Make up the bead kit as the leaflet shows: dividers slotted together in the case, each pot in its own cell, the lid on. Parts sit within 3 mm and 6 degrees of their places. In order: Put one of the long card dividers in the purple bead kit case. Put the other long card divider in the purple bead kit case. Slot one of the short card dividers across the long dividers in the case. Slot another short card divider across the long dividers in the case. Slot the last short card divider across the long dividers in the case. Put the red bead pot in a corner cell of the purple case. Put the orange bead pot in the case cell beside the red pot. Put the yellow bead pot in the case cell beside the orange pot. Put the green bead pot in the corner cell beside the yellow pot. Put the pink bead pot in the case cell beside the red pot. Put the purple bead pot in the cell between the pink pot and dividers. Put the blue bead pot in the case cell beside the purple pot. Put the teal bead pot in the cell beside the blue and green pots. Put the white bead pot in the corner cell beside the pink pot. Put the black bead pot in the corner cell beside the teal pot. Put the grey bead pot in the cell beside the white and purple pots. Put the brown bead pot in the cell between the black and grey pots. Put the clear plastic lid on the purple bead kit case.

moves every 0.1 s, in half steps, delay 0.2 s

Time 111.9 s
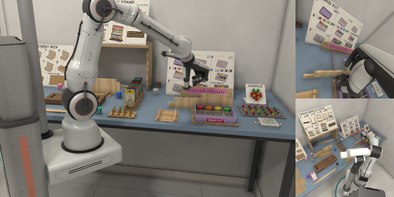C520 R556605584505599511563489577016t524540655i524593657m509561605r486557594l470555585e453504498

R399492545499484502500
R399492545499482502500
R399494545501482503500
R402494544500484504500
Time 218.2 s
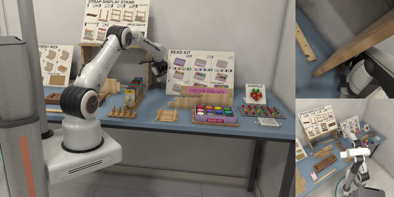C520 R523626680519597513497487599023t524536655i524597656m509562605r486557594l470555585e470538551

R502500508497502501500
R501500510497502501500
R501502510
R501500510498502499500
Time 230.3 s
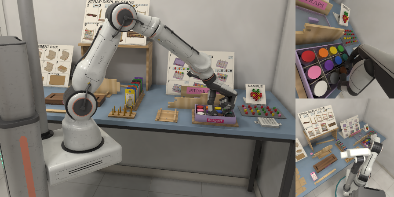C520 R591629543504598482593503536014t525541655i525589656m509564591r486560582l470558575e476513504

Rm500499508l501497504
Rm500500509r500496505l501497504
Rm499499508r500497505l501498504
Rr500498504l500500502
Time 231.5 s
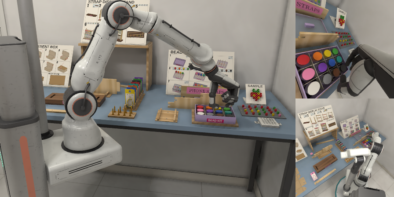C520 R593617542504598482593503536021t524537655i524596657m508562605r486557593l470555584e472511502

hold
hold
hold
Rt500500502i500502503m500500502
Rt500492511i499512513m499501516
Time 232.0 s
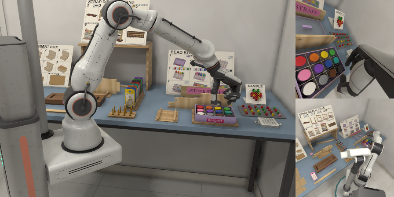C520 R594615541504598482593503536021t524537655i524596657m508562605r486557593l470555584e472511502

Rt500475521i502531521m498514545
Rt499458518i508542515m498555564
Rt499460507i507534504m501581549
Rt498476499i507517499m502557522
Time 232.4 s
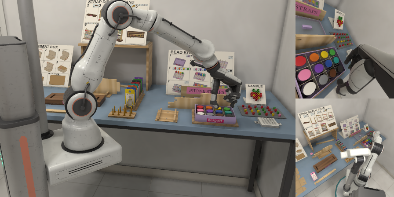C520 R594615541504598482593503536076t523509676i527631678m506581657r486557593l470555584e472511502

Rm503530501
Rt499497499i502501500m501513499
hold
Rt500499500
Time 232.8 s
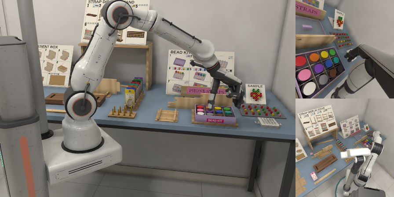C520 R594615541504598482593503536136t521485675i533648677m509646677r486557593l470555584e472511502

hold
hold
hold
R499492506502494501500t500505501i500495501m500493500
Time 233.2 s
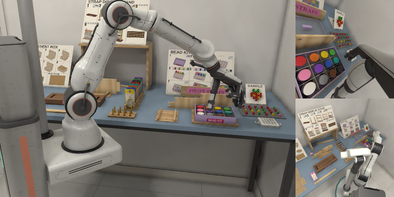C520 R594615541504598482593503536136t521484675i533649677m509649677r486557593l470555584e472511502

R500486516502488501500t500511501i500489501m500488500
R498480527503484499500t500511501i500487500m500487500
R497476536504482500500t500512500i500489499m500487500
R500470539504478500500t500512500i500489500m500487501
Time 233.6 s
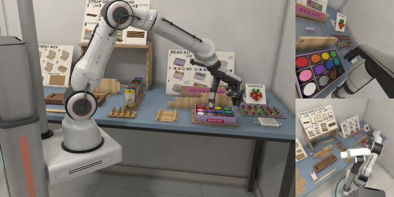C520 R594613545505599484590503543121t522495677i533636678m509638677r486557593l470555584e472511502

R499470544506476501500t500512500i501487500m500488500
R500470547506476501500t500512500i501487500m500488500
R500472547506474501500t500511500i500488500m500488500
R501476549506474501500t500510500i500487500m500488500
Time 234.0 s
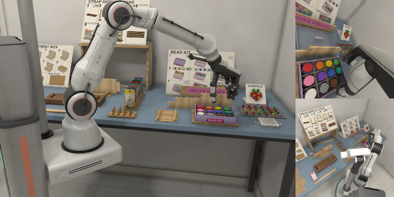C520 R594606555507599488581502558089t521510677i534620678m509621678r486557593l470555584e473511503

R502478552506474501500t500510500i500488500m500488500
R502482552508474502500t500510500i500488500m500488500
R502488552508474502500t500510500i500488500m500488500
R502492552506474501500t500510500i500488500m500488500
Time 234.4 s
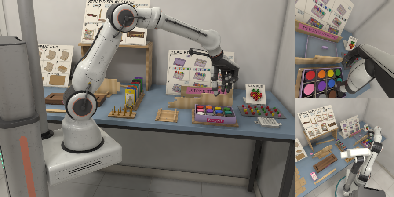C520 R595602567508599493567500574060t521524677i534604678m509605678r486557593l470555584e478514505

R501494554505474503500t500510500i500488500m500488500
R501496554507474504500t500510500i500495500m500495500
R502500555507474504500t500511500i500496500m500495500
R503502553505474503500t500501500m500498500
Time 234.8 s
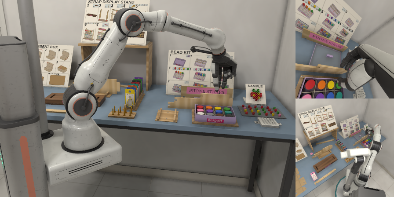C520 R595601579506600498551499586033t522536677i534590678m509591678r486557593l470555584e485519509

R502504555505474503500t500503499i499495499m500495499r499500497l500501498
R501504554505476503500t500504500i500499500m500499500r500500501l500501500
R502506552505476503500t500504500i500499500m500499500r500500501
R503510550505476503500t500501500i500501500m500501500r500500502
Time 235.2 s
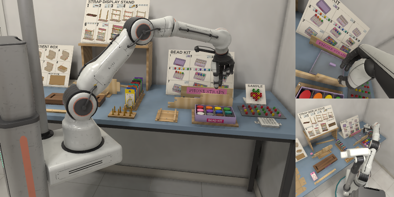C520 R596602592504600501533497594023t522542676i533586678m509587678r486557592l470556583e493528514

R502514548504478505500t500501500i500501500
R502518540502486504500
R500520535503492502500
R499522525
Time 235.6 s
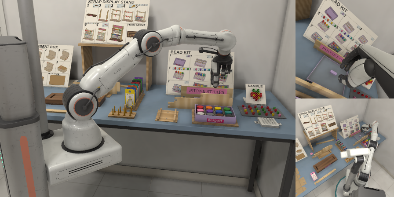C520 R597605602501600503518496598022t522544677i534587678m509588678r486557594l470556584e502541520

R497524517
R497526510
R498528503
R498528499
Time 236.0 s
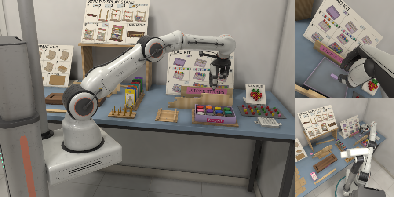C520 R596611607500600504517496598022t522545677i534587678m509588678r486557594l470556584e504544523

R498528499
R498528499
R498528496
R499526497
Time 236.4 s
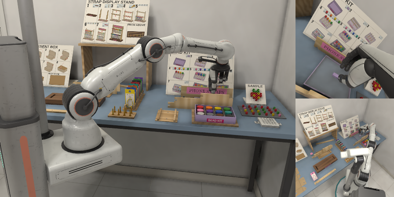C520 R596618607500600505517495598022t522545677i534587678m509588678r486557594l470556584e504545523

R498520499
R498512499
hold
hold
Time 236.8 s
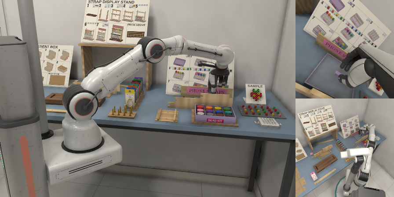C520 R596623607500600505517495598022t522545677i534587678m509588678r486557594l470556584e504545523

hold
R498502499500498500500
R498508499
R499516497
R499518497
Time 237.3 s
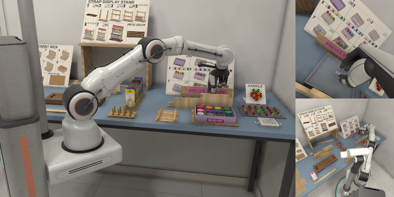C520 R596623607500600505516495599022t522545677i534587678m509588678r486557594l470556584e504546523

R500516500
R500514500
R498512499
R499508497
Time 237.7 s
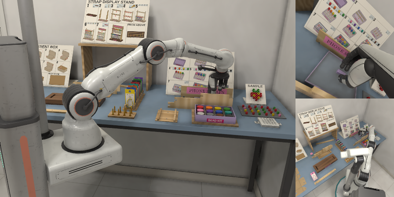C520 R596627607500600505516495599022t522545677i534587678m509588678r486557594l470556584e505547523

R498504499
hold
hold
hold
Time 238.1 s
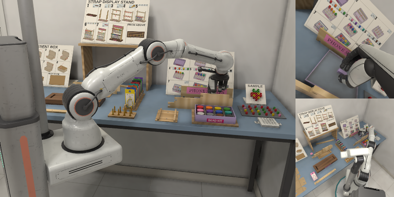C520 R596629607500600505516495599022t522545677i534587678m509588678r486557594l470556584e505548523

Rt500505500i500496500m500496500
hold
Rt499505500i500495500m500496500
Rt499501500i500495500m500496500
Rt500499500i500495500m500496500
Rt500501500i500499500m501500500
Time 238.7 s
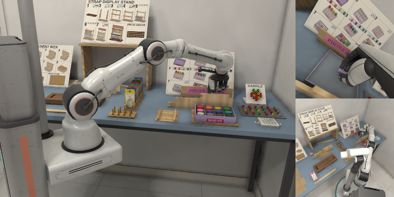C520 R596629607500600505516495599013t521549677i534583678m509583678r486557594l470556584e505548523

Rt501509498i499498499m500499499r500500499l501500499
Rt501515496i499496498m500496498r500500496l501500496
Rt501518494i498493497m499493497
Rt501516495r500500496l501501496
